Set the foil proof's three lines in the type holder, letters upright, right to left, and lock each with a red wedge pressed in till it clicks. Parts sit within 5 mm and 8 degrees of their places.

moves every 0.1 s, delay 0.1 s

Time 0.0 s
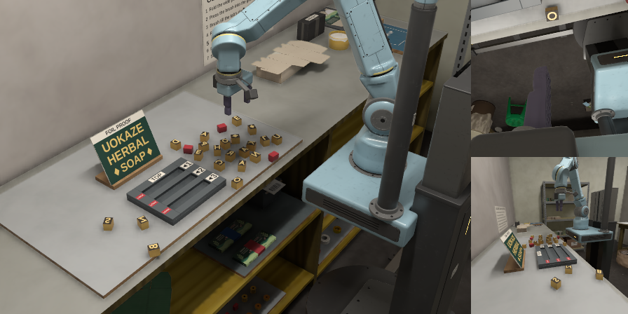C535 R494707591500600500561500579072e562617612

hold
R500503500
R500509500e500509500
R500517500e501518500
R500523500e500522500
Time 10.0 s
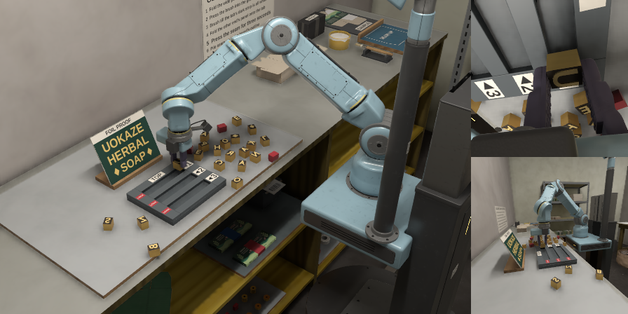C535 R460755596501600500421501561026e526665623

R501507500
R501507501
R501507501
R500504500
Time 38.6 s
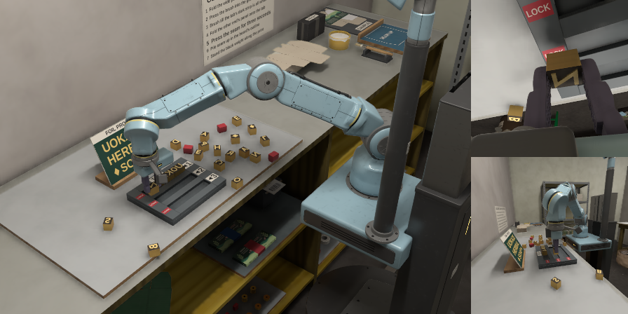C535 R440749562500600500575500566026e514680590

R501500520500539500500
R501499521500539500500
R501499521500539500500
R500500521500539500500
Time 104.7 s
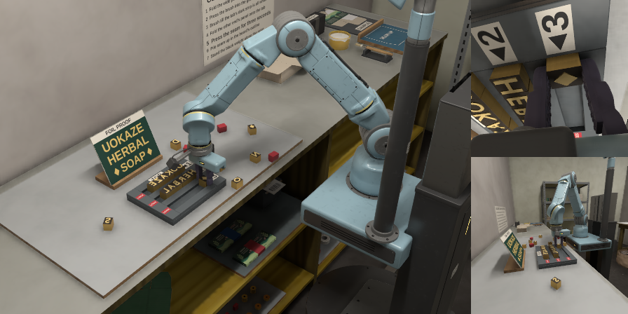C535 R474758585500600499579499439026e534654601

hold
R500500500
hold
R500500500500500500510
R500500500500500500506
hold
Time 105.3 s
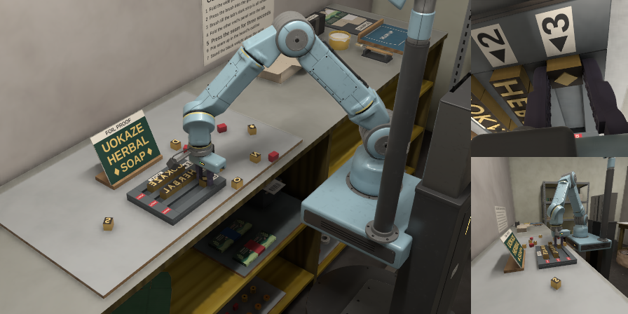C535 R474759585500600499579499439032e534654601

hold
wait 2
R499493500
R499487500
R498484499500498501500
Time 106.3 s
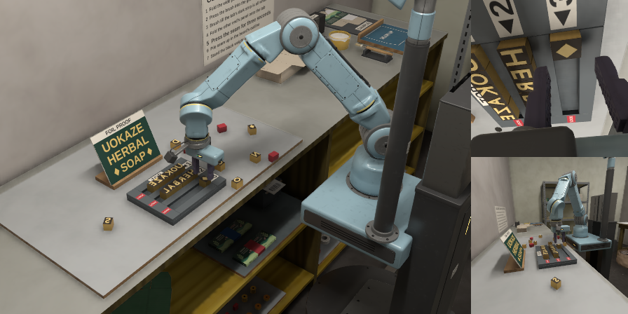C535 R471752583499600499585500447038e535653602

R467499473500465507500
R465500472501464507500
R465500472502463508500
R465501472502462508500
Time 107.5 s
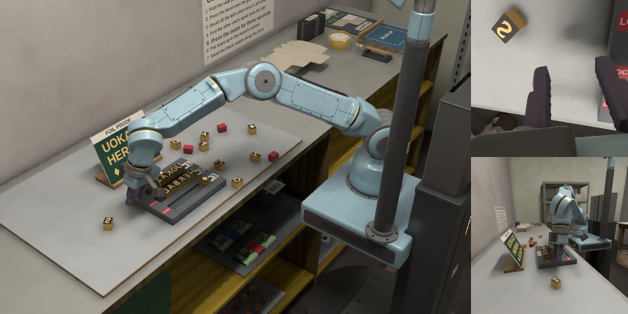C535 R427751548472596490544522587038e512684591

R477508482506477508500
R486507488505486505500
R493505494502493503500
R497502498
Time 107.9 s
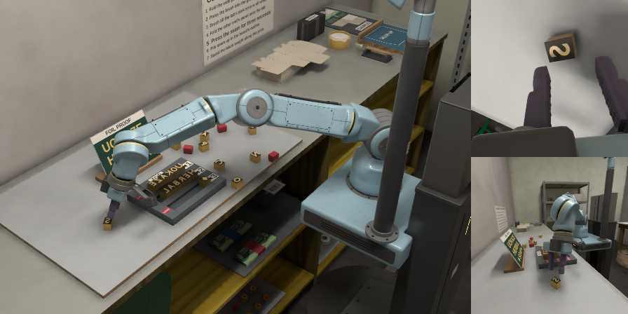C535 R418754540467593487508516598038e507698582

hold
hold
hold
R498506499501499500500
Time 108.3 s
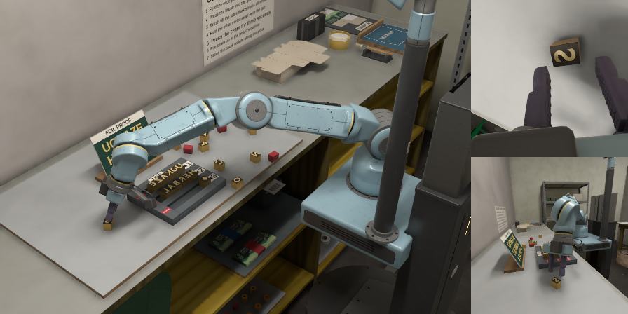C535 R417755539465593487506516599038e507699582

R495511498
R494514497
R495512498
R497508499
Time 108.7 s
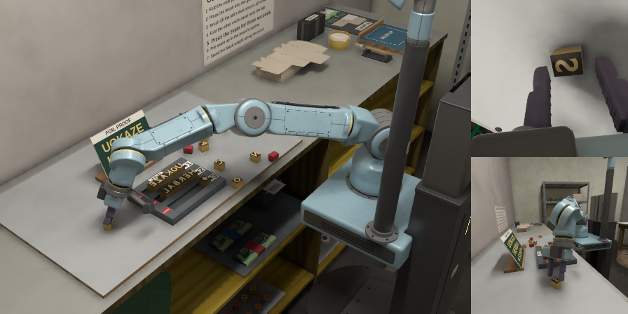C535 R415759538466593487505515599038e506704580

hold
hold
R500500500500500500462
hold
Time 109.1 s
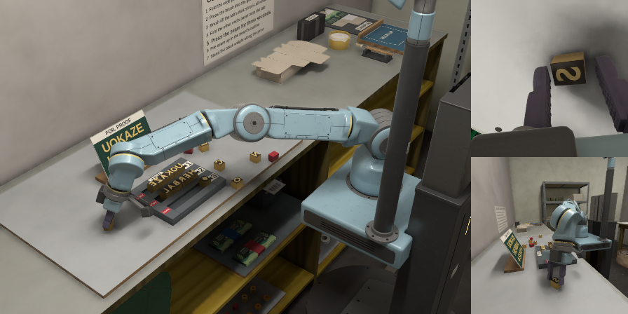C535 R414761538466593487505515599038e506706579

hold
hold
hold
hold
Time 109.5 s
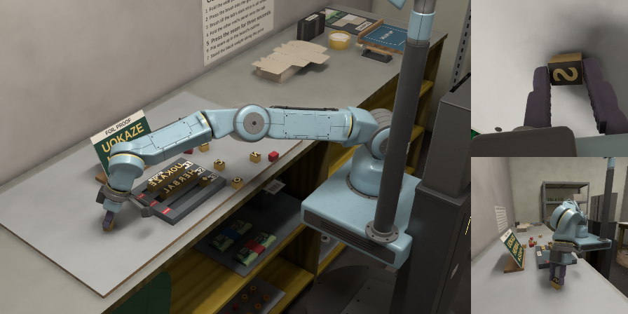C535 R414761538466593487505515599028e505707579

hold
hold
R500488500
R501476500
R502471502500502499500
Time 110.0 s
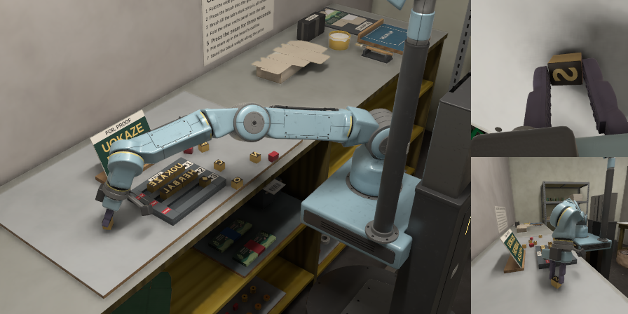C535 R414756538466593487505515599028e506705579

R505475504500505498500
R511482508499512496500
R519489514498520494500
R526496520497528492500e509464521
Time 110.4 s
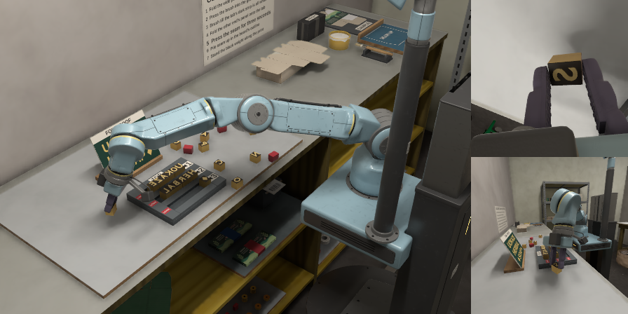C535 R419748542469595492523516596028e509695581

R531499524498534491500
R534500526499537491500
R535500525500539492500
R536500527501539493500
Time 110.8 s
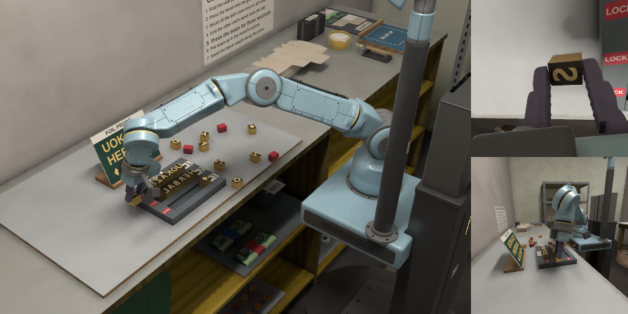C535 R431748551478598502566513574028e513684587

R536500526502539494500
R535500527503540495500
R535499526504540497500
R535499526506539498500
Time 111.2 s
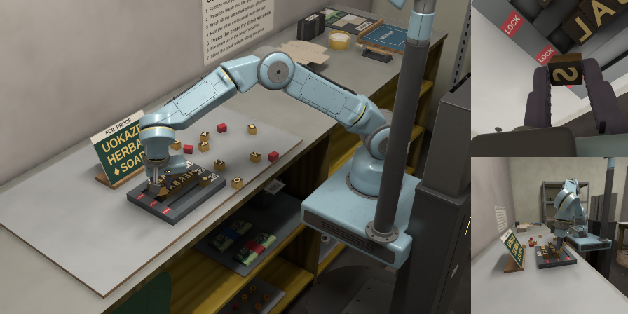C535 R446748563490598515597506525028e520672588

R535499526507539499500e515482498
R534501525508539501500e514484498
R534501525509537502500
R529502521509532502500
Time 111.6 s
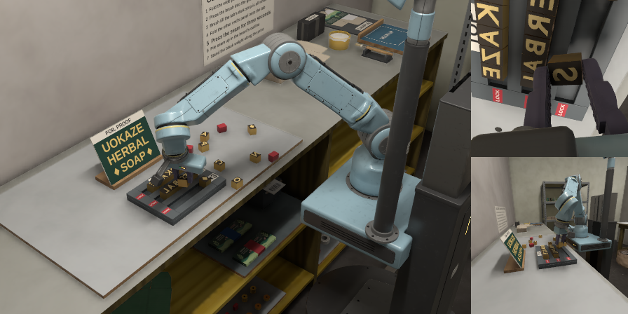C535 R461748574502596528595507468028e527663588

R522504517507525502500
R514504510505516501500
R508502505503508501500
hold
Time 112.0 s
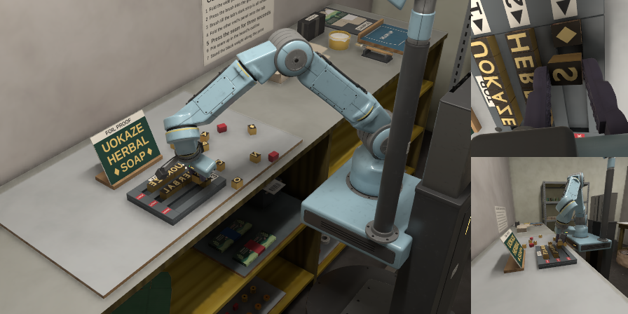C535 R470750581510593535579514441028e531660585

R500500501
hold
R500500500
R500501499
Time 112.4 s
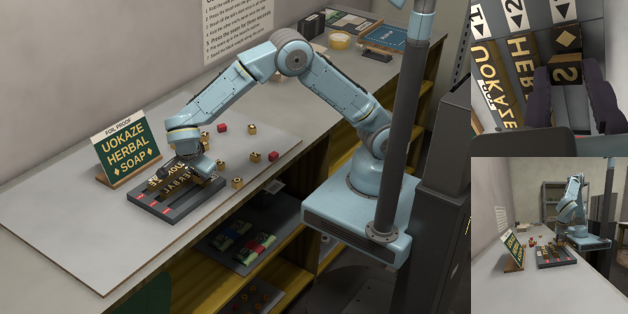C535 R470750581510593535579514440028e531659585

R500506500
R500511500
R500511500
R501508500
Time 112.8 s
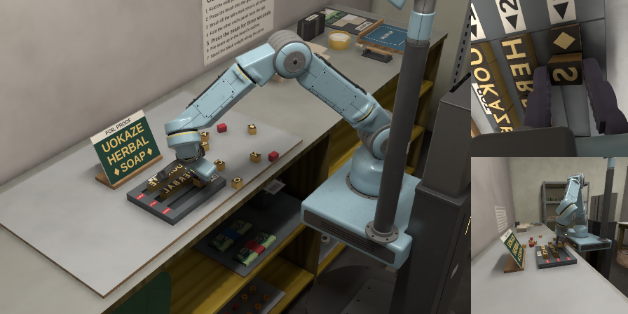C535 R470753581510593535579514440028e530660585

R501507501
R500507501
R500506500
R501504500
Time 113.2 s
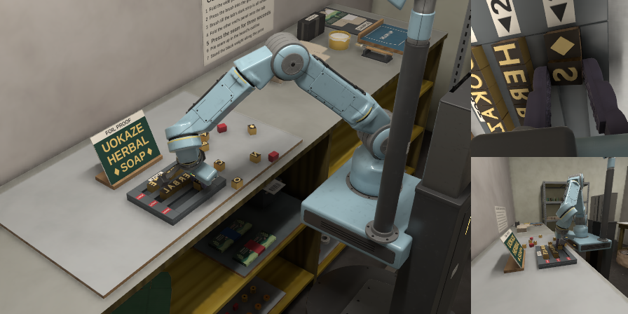C535 R470756581510593535579514440028e529662585

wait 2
R500500500
hold
R500500500500500500510
R500500500500500500505
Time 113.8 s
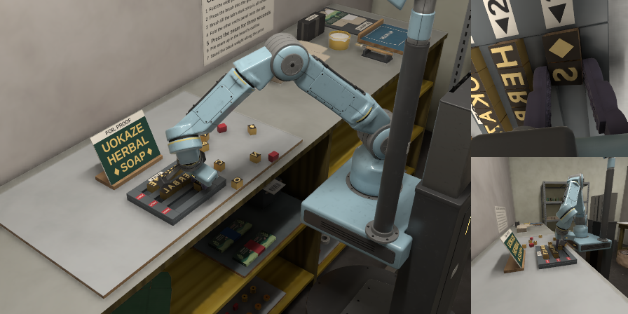C535 R471757581510593535579514440028e528662585

hold
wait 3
R500496500
R500491501
R501488501499498500500
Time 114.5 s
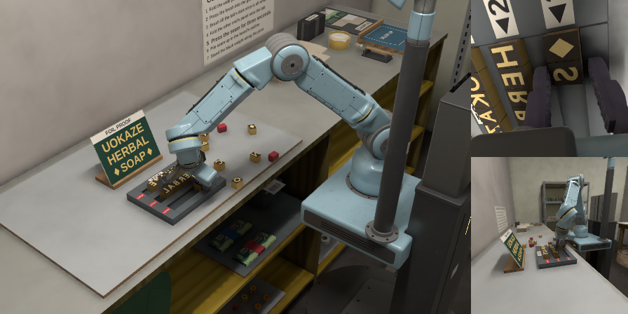C535 R471756581510593535579514440033e529661585

R503490501498494499504
R508493500496487496500
R513496501494481494500
R517498502491474494500
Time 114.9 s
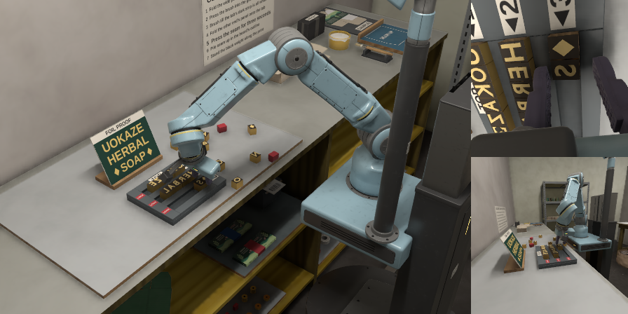C535 R472752582509594533585510448037e531658587

R520500502489468493500
R521500502489465493500e513486526
R522501501490465494500e513487527
R523500502490464496500
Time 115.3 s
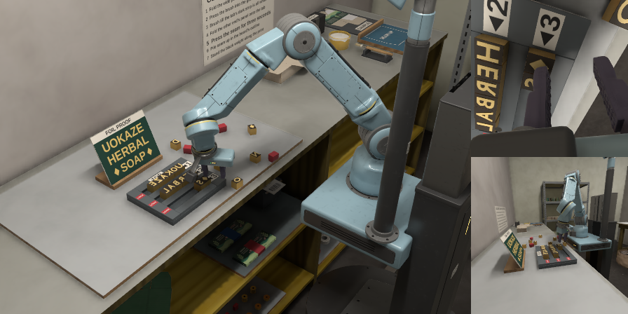C535 R480752582506597522599496490037e537652596

R522500501490464497500
R522502502490464497500
R521505501491466498500
R518507501493470500500
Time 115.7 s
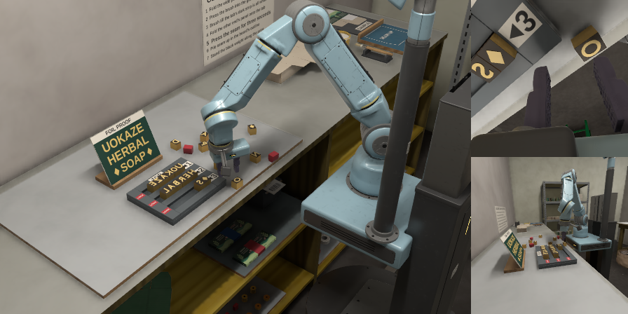C535 R490753583502600509590494544037e543647606

R514508501494476500500
R509508501496485500500
R505506501498493500500
hold
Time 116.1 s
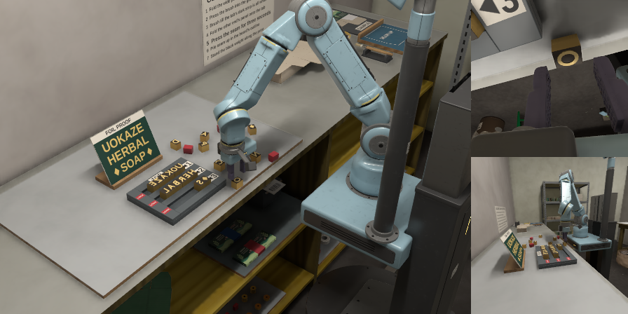C535 R497756584501600501568499573037e545646613

R500501500500500500500
hold
hold
R500506500
R500511500500499500500
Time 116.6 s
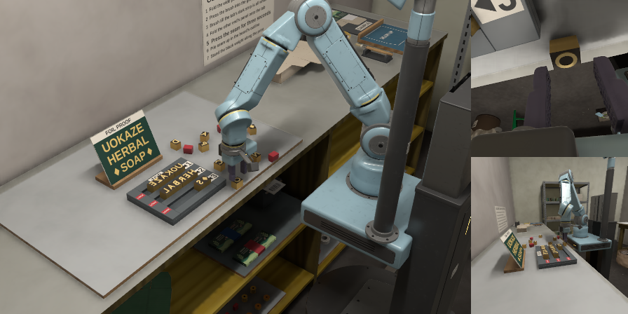C535 R497757584500600500567500575037e544647613

R500514500
R500512500
R500508500
hold
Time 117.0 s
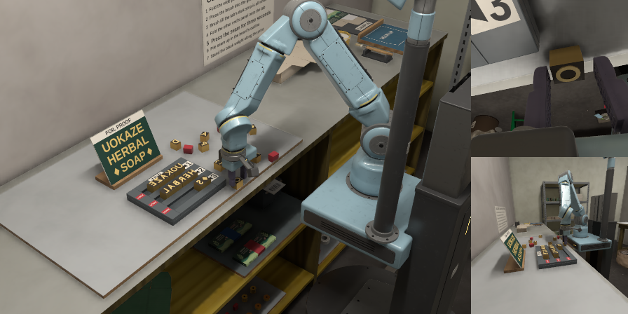C535 R497762584501600500566499575037e541649612

hold
R500499500500500500463
hold
hold
